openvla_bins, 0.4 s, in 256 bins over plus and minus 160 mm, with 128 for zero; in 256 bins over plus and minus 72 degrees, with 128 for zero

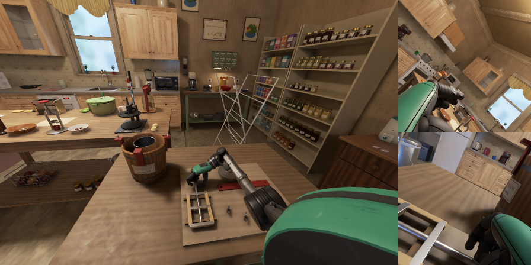R -21 278 680, -28 95 14, -93 -24 -28, 15, tips 17 26 106, 18 68 108, 6 44 74, -10 40 66, -21 39 59. L -529 32 186, -5 -53 85, 96 22 19, 96, tips 15 12 123, 21 -106 124, 4 -106 125, -13 -107 122, -28 -104 102. Base. Head -36 23. Camera 1371, 3 -89 -45

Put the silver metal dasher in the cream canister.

129 128 127 128 128 128 40 128 128 128 128 128 128 128 128 128 128 128 128 128 128 128 128 128 128 128 128 128 255 128 128 128 128 128 128 128 128 128 128 128 128 128 128 128 128 128 128 128 128
